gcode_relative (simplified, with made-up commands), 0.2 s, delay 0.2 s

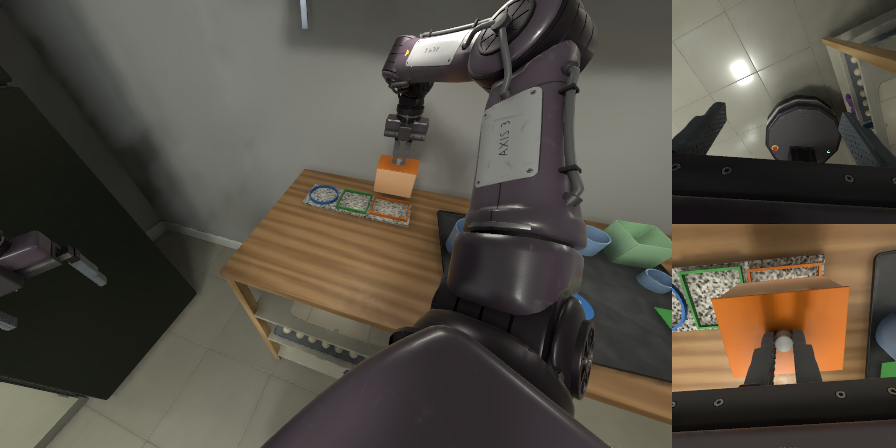R 456 -622 216, 0 0 -100, -87 -50 0, 16. L 587 181 184, 0 0 -100, 0 -100 0, 110. Base. Head -42 44. Camera 118 -57 554, 53 -48 -70, -67 -74 0

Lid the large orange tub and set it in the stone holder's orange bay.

T1 G91 G1 X-1.1 Y-1.6 Z-13.2 A0.0 B0.0 C0.0 S0.0
